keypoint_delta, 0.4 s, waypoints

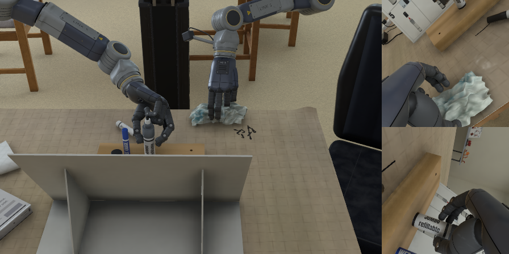R -101 730 923, -9 47 -88, 99 0 -10, 28, tips 15 25 124, 23 68 125, 6 69 125, -10 40 65, -21 39 60. L 64 783 1124, 0 100 0, 12 0 99, 57, tips 15 -10 125, 23 -83 125, 6 -81 126, -10 -40 66, -22 -39 59. Base. Camera 1691, 0 60 80, 100 1 0

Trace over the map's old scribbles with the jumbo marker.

R500500500514500498486500501t501511498i500491499m500492499r500500499l500500499 L500500500498500487502500513t500494500i500508500m500508500r500500499l500500499 B500500500
